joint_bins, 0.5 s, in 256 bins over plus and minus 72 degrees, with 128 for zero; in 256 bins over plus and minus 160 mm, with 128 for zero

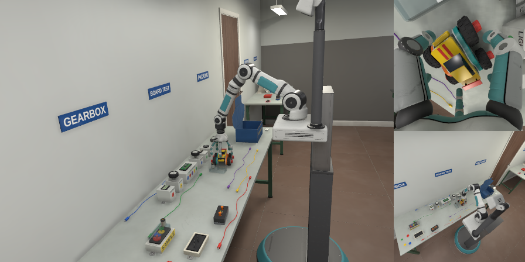R joints 14 53 99 0 29 67, 576 -133 92, -1 0 -100, 16 -99 0, 140, tips 0 -78 146, 74 -24 147, 46 63 147, -46 63 147, -74 -24 147. Torso joints 833. Base. Camera -27 1761 843, 37 -89 -28, -93 -36 -8

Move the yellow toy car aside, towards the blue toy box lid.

128 132 126 128 126 128 225 128 128 128 128 128 128 128 128 128 128 128 128 128 128 128 128 128 128 128
